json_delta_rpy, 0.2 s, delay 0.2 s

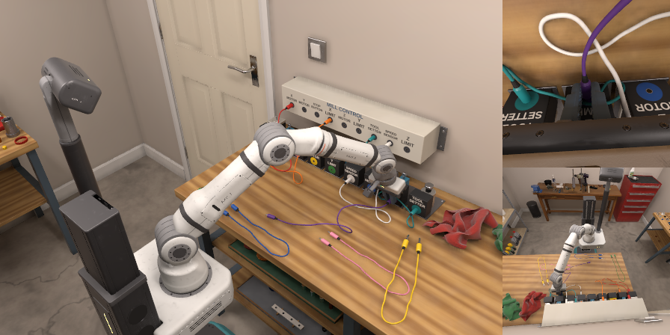R 716 -320 35, 35 -1 -94, 3 100 0, 12. Base. Camera -434 -910 1110, 54 60 -59, 69 -71 -9

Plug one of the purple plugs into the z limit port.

{"arm": {"grip": 0.26}}
